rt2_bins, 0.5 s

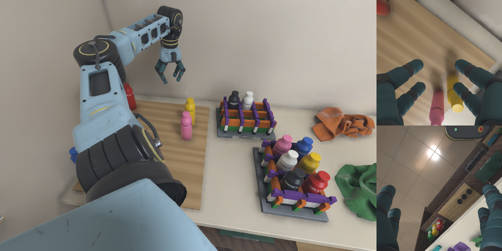R 379 -284 1163, 0 0 -100, 0 100 0, 112, tips 19 -66 131, 19 66 131, -19 66 131, -19 -66 131. L 333 693 1083, -5 6 -100, 100 -5 -5, 41, tips 19 28 131, 19 -29 131, -19 -28 131, -19 29 131. Base. Head 62 45. Camera 91 74 1453, 33 62 -71, 88 -47 0

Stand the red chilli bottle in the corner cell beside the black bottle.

0 128 128 128 128 128 128 0 128 128 128 128 128 128 128 128 128 128 128 128 94 152 128 131 132 97 162 128 128 128 128 128 128 128 128 128 128 128 128 128 128 128 128 128
